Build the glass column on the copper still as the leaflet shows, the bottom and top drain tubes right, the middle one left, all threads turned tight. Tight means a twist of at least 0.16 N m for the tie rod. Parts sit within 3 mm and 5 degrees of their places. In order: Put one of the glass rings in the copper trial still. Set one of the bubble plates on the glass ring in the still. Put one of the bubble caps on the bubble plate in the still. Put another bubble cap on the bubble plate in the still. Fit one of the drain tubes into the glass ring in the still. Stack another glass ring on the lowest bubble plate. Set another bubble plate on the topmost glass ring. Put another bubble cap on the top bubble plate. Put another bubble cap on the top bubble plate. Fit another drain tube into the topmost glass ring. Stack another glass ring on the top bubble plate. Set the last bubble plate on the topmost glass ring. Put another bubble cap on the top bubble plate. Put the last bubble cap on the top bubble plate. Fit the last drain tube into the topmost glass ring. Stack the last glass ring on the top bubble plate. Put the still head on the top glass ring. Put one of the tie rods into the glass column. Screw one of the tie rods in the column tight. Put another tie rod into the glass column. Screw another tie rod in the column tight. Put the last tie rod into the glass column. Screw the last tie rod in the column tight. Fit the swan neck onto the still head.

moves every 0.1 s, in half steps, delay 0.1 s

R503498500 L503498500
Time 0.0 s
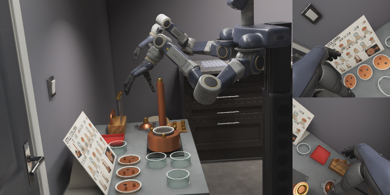C515 R491579754500600500400500499096t515488623i521606624m504606625r487607622l472604602e560570806 L484597644500600500600500501096t515512623i521394624m504394625r487393622l472396602e552589593

hold
Li501500500r500511501l500502501
Li502500500m501500500r500542494l502524507
Li502500500m502500500r502563467l506554496
Lr503551448l507561468
Ll505539455
Ll501511465
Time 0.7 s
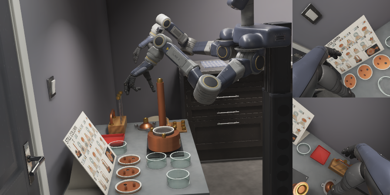C515 R491579754500600500400500499096t515488623i521606624m504606625r487607622l472604602e560570806 L484597644500600500600500501096t515512623i523394624m506394625r489457591l477450598e552589593

Ll500499484
Lr500499495l500499494
hold
Ri501500500r500489501l500498501
Ri502500500m501500500r500458494l502476507
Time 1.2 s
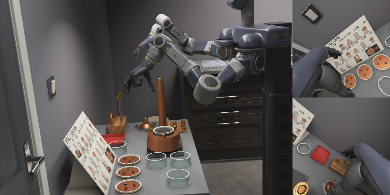C515 R491579754500600500400500499096t515488623i521606624m504606625r487607622l472604602e560570806 L484597644500600500600500501096t515512623i523394624m506394625r490460568l478461561e552589593

Ri502500500m502500500r502437467l506446496
Rm502500500r503449447l507439468
Rr502477457l505461455
Rl501489465
Rr500500496l500500486
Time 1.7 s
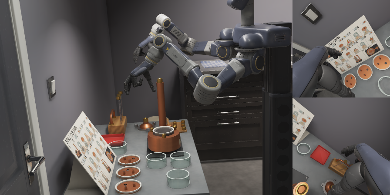C515 R491579754500600500400500499096t515488623i523606624m506606625r490539574l479538577e560570806 L484597644500600500600500501096t515512623i523394624m506394625r490460566l478461560e552589593

Rr500500498l501500497
Rr500500498l501500498 B499501497
Rr500500498 B498505489
Rr500500498 B496510478
Rr500500498l500500498 B494515467
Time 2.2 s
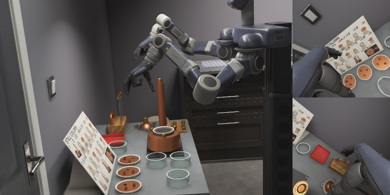C515 R492579756500600500400500501096t515488623i523606624m506606625r490539569l479538562e562570806 L483597646500600500600500499096t515512623i523394624m506394625r490460566l478461560e551589594

B493519458
B491524449
Rr500501499l500501499 B490527441
B489530434
B489532429
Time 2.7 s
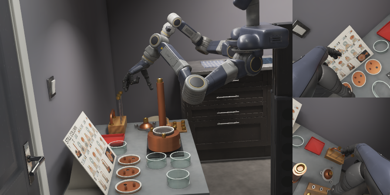C515 R510579767500600500402500518096t515488623i523606624m506606625r490539567l479539560e586570804 L481597660500600500598500482096t515512623i523394624m506394625r490460566l478461560e538589597

B488534426
B488535424
B488535424
B488534425
B488533428
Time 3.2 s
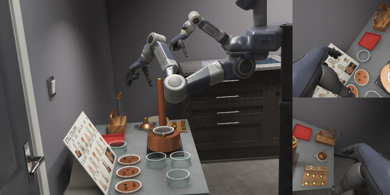C515 R540579778500600500411500546096t515488623i523606624m506606625r490540566l479539559e625570791 L483597683500600500589500454096t515512623i523394624m506394625r490460566l478461560e519589607

B489531432
L501500498 B490528438
B491525445
B492521453
B494517463
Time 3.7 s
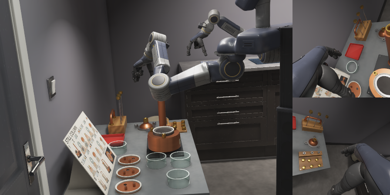C515 R569579780500600500425500567096t515488623i523606624m506606625r490540566l479539559e654570772 L489597703500600500575500433096t515512623i523394624m506394625r490460566l478461560e506589620

B495512473
B497507483
R503500500
hold
hold
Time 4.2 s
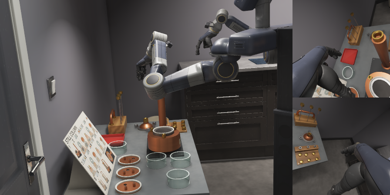C515 R579579779500600500432500573096t515488623i523606624m506606625r490540566l479539559e663570763 L493597710500600500568500427096t515512623i523394624m506394625r490460566l478461560e502589626

hold
hold
hold
hold
hold
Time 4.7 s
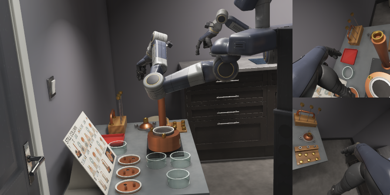C515 R579579779500600500432500573096t515488623i523606624m506606625r490540566l479539559e663570763 L493597710500600500568500427096t515512623i523394624m506394625r490460566l478461560e502589625

R501502498t500501500i500498501m500499500 L501500498
R497510497500498500500t500509501i500488501m500491500 L502508491500504500500
R491524498500494500500t500512501i500486501m500488500 L503522481500508500500
R481550495502488501500t500514501i501488500m500488500 L503544469500512500500
R471574494500482503500t500510500i501490499m500488500 L503562456500518500500
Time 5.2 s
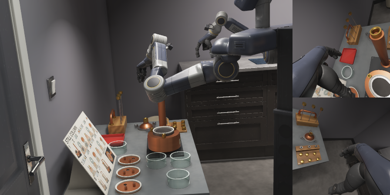C515 R577584779500600500429500571082t515498624i523593626m506596625r490540566l479539559e663572764 L493601707500600500565500424096t515512623i523394624m506394625r490460566l478461560e502591623

R467588493500478503500t500508500i500489500m500488500e501560496 L503576447500522500500
R465594494502478501500t500508500i500488500m500488500e498558493 L504584443500526500500e536570423
R464598496502478501500t500511500i500488500m500488500e493562489 L505586441500526500500e546568424
R463600495500476503500t500511500i500495500m500489500e492562488 L505584441500526500500e554566430
R464600496500476503500t500510500i500495500m500495500e492560485 L505586441501526498500e560562435
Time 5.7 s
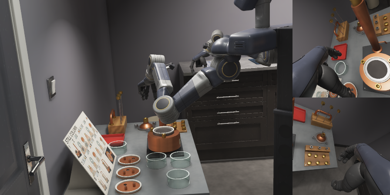C515 R567610778499600500416499554049t515513624i524575625m506578625r490540566l479539559e662589762 L494623692500600500546500411096t515512623i523394624m506394625r490460566l478461560e511610604

R466598497500478503500t500503500m500496500e487556484 L504586443501526498500
R464598496502478501500t500503500e486552483 L503586440500526500500
R463598495503478503500t500502500i500498500m500497500e483548483 L503586440499526502500
R464598496502478504500t501511498i499494499m500494498r500500498l500500498e480544483 L504586443499526502500
R464598496500476503500t500501500i500501500m501500500r500500499l500500501e476540482 L504586443500526500500
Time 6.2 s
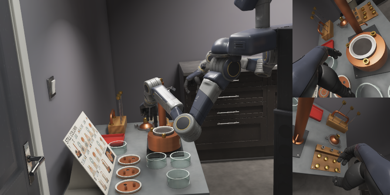C515 R556638777497600500406497534036t515521624i524572625m506572625r490540566l479539559e659603758 L495648676500600500523500403096t515512623i523394624m506394625r490460566l478461560e530625588

R466598497502476501500t500499500i500502500m500502500r500500501l500500501e470536483 L505586444500526500500
R464598496503478503500r500500501e466534482 L504588446500524500500
R465600494502480504500e461532481 L503582453500522500500
R469598497500480503500 L504572461500518500500
R473590498502482501500 L504554477499510502500
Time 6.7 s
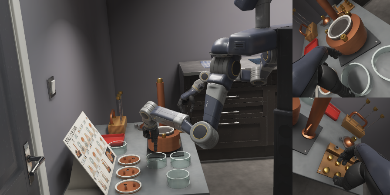C515 R546666776496600500401496513036t515521624i524572625m506572625r490540566l478539560e650613753 L496672662500600501500501400096t515512623i523394624m506394625r490460566l478461560e545632582

R477580499502486501500 L502534491497504500500
R487558500502490501500 L501514496
R496534499
R500514497
R501502498
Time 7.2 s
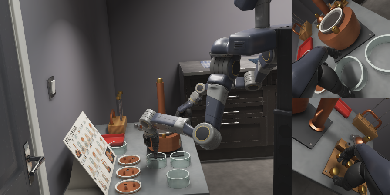C515 R542683776496600500400496503036t515521624i524572625m506572625r490540566l478539560e640619748 L496679660500600500497500400096t515512623i523394624m506394625r490460566l478461560e548634583

hold
hold
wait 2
R504496498
L504498498
hold
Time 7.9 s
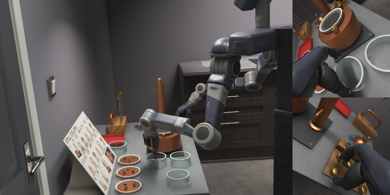C515 R542683776495600500400495503036t515521624i524572625m506572625r490540566l478539560e640619748 L496678660500600500497500400096t515512623i523394624m506394625r490460566l478461560e548634583

L503498500
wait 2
L500504500
L500512500
L502522501502500501500
L500528503
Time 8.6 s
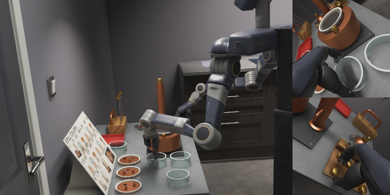C515 R542683776495600500400495503036t515521624i524572625m506572625r490540566l478539560e640619748 L496680660500600500497500400096t515512623i523394624m506394625r490460566l478461560e548634583

L500522500
L503514500
L501508498
hold
hold
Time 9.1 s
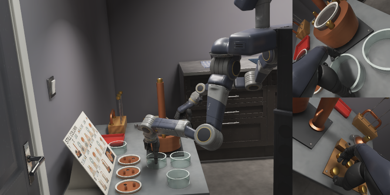C515 R542683776495600500400495503036t515521624i524572625m506572625r490540566l478539560e640619748 L495685661500600500497500400096t515512623i523394624m506394625r490460566l478461560e550636584

Lt500496501i500503501m500504500
Lt500488501m500512500
Lt500493502i500507502m500503501r500500499l500500499
Lt500483503i500513503m500506501r500500497l501500497
Lt500470504i499520504m500513501
Lt501466503m500515500r500500497l501499497
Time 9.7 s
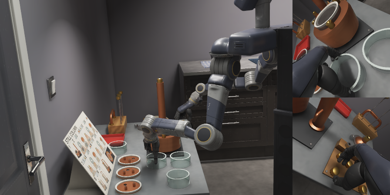C515 R542683776495600500400495503036t515521624i524572625m506572625r490540566l478539560e640619748 L495685661500600500497500400096t515509624i524396625m506398626r490460566l478461560e550636584

L503498500t501463502i499522502m500518499r500500497l501499497
L503488500r500500497
L503474500r500500497l500500498
L502452501r500500497l500500498
L503430503e475482487
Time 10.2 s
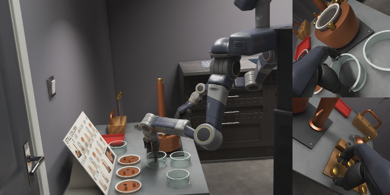C515 R542683776495600500400495503036t515521624i524572625m506572625r490540566l478539560e640619748 L495683661500600500497500400093t515508624i524399625m506400625r490460561l479460555e549635584

L505414509t502464503r500499497l500499498e465476486
L507406516500498500500e458476494
L511408530500496500500e453474503
L515414541500496500500m500516500r499499499l500499499e447474510
L518426557501494498500e444476523
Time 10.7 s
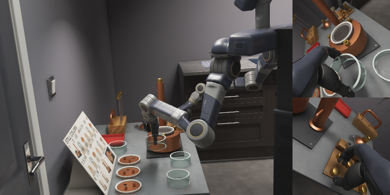C515 R542683776495600500400495503036t515521624i524572625m506572625r490540566l478539560e640619748 L497660665499600500499500400094t515508624i524399625m506400625r491459557l479459552e540629581

L523440572501492498500e444478536
L527462583500490500500i498520503r500498499
L528480588500490500500
L529492593500490500500
L528498591502488501500
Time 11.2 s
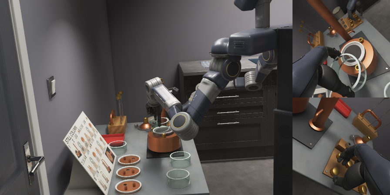C515 R542683776495600500400495503036t515521624i524572625m506572625r490540566l478539560e640619748 L502646686500600500506500400094t515508624i524399625m506400625r490457556l478458551e526624592

L524506577502490501500
L519514558502494501500e485498542
L511520533502496501500e496502523
L507520511e504506508
L504510501
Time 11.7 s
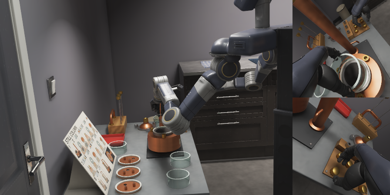C515 R542683776495600500400495503036t515521624i524572625m506572625r490540566l478539560e641619748 L508649705500600500514500401094t516508624i524399625m506400625r490457556l478458551e520623606

hold
hold
L499504502499500502500
L497510503497500503500
L499518502
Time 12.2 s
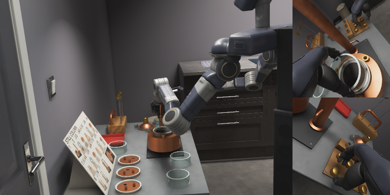C515 R542683776495600500400495503036t515521624i524572625m506572625r490540566l478539560e641619748 L508651705499600500514500401094t516508624i524399625m506400625r490457556l478458551e520624606

L501522498
L501520498
L501516498
hold
L501502498
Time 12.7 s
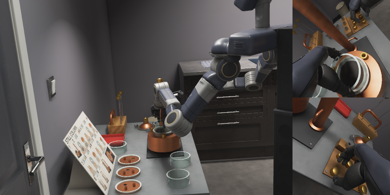C515 R542683776495600500400495503036t515521624i524572625m506572625r490540566l478539560e641619748 L507657706499600499514499401094t516508624i524399625m506400625r490457556l478458551e522626606

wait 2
Lt500473503i498515502m501512500
Lt500491502i499505501m500504500
Lt500501500i500499500m500499500
Lt500502499i500498500m500498500
Lt500502499i500500501m500497500
Li500499500m500497500
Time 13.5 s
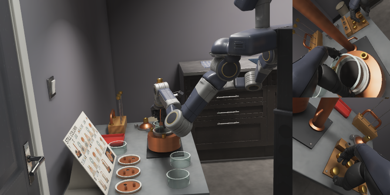C515 R542683776495600500400495503036t515521624i524572625m506572625r490540566l478539560e641619748 L507657706498600499514499401096t516510624i524397625m506399625r490457556l478458551e523626606

Lt500501500i500498500
hold
hold
Li500498499m500499500r500501501l500501501
L503496500i500499500r500500503l500501504
L503486500m500499500r500500503
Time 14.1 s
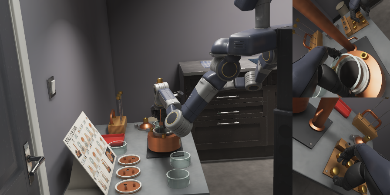C515 R542683776495600500400495503036t515521624i524572625m506572625r490540566l478539560e641619748 L507657706499600499514499401096t515512623i524394624m506395625r490457556l478459551e523626606

L500474500r500500503l501501503
L491462498r500500503l501501503
L478460498t500498501i500504501m501502500r500503507l501501505
L457480498498500499500t500493502m501504500r500502505l500501503
L434504497496502499500t500498501m500502500r500502504l500500502
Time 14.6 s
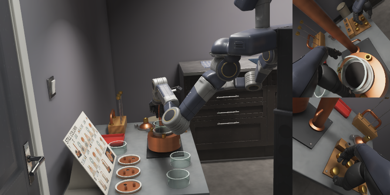C515 R542683776495600500400495503036t515521624i524572625m506572625r490540566l478539560e641619748 L505650705498600499514499401096t516512623i524394624m506395625r490458562l479461557e519623607

L417526496e481478510
R501498498 L411542494498502499500m500499500e485482511
L415548480498502499500e492490509
L420550467497502500500e496496505
L429552451497502500500e500500497
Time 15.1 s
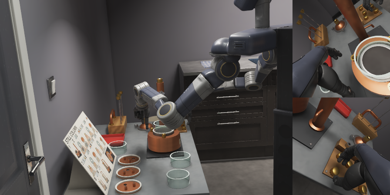C515 R542683776495600500400495503036t515521624i524572625m506572625r490540566l478539560e641619748 L483658703500600496512496401096t516509624i524397625m506397625r490460566l479461559e515618610

L436552439499502502500e502502488
L444552430499502502500
L452552426497502500500
L462552434497502500500
L471552447
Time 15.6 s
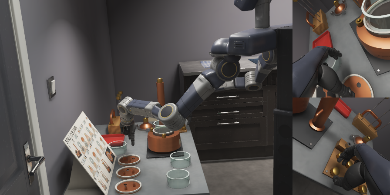C515 R542683776495600500400495503036t515521624i524572625m506572625r490540566l478539560e641619748 L465673686500600493510493401096t516509624i524397625m506397625r490460566l479461559e516619606

L483542467
L496528486498500499500
L501514498
hold
L503498500
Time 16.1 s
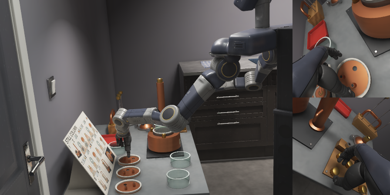C515 R542683776495600500400495503036t515521624i524572625m506572625r490540566l478539560e641619748 L460683679501600492509492401096t516509624i524397625m506397625r490460566l479461559e518621607

hold
hold
L503504500
L503512500
L503522500
L501528498
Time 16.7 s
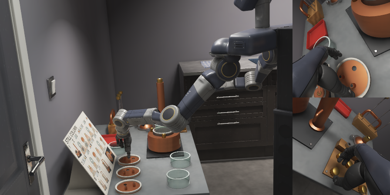C515 R542683776495600500400495503036t515521624i524572625m506572625r490540566l478539560e641619748 L461685679501600492509492401096t516509624i524397625m506397625r490460566l479461559e518621607

L501524498500500503500
L503516500
hold
hold
L501498498t499494501i500506501m500504500
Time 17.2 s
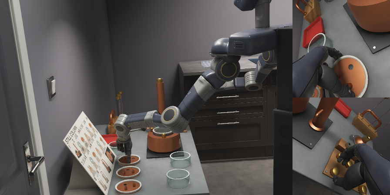C515 R542683776495600500400495503036t515521624i524572625m506572625r490540566l478539560e641619748 L461691679500600492509492401096t516509624i524397625m506397625r490460566l479461559e519623609

Li500507501m500511500
Lt500494500i500506500
Lt500497500i500499500m500505500
Lt500496501i500501500m500501500
Lt500488502i500505501m500504500r500500498l500500498
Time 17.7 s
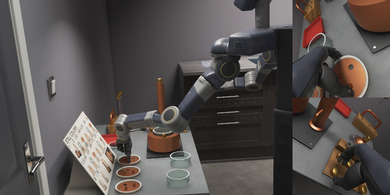C515 R542683776495600500400495503036t515521624i524572625m506572625r490540566l478539560e641619748 L460691679500600492509492401086t515505624i524403625m506404625r490460566l479461559e519623609

Lt500481502i499509501m500508500r500500497l501500497
Lt501481502m500509500r500500497
L503496500t501481501i499510501m500510500r500500497l501499497
L503486500r500500497
L503472500r500500497l500500498
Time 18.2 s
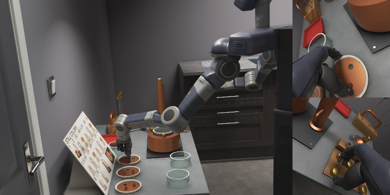C515 R542683776495600500400495503036t515521624i524572625m506572625r490540566l478539560e641619748 L461690678500600492509492401083t515501625i524403626m506404625r490460562l479460556e519623609

L504444501m500511500r500500497l500500498e487482484
L509420502500498500500
L513404506500494500500r500499497l500499498
L519398511500490500500
L530400517500484500500
